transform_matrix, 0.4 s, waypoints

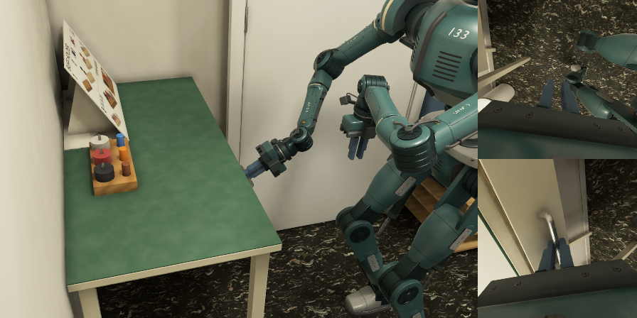R 531 -213 695, 85 -1 -52, -52 0 -85, 10. L 270 -33 847, 4 0 -100, -100 1 -4, 16. Base. Camera 959 951 1583, -27 -79 -55, -95 30 4
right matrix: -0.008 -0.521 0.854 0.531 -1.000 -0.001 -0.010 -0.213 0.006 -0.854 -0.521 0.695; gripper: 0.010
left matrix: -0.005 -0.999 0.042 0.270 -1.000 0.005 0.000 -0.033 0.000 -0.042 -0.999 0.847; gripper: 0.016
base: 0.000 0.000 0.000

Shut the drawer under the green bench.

right matrix: -0.006 -0.503 0.864 0.556 -1.000 -0.002 -0.008 -0.213 0.006 -0.864 -0.503 0.700; gripper: 0.007
left matrix: -0.005 -0.999 0.043 0.269 -1.000 0.005 -0.001 -0.033 0.001 -0.043 -0.999 0.847
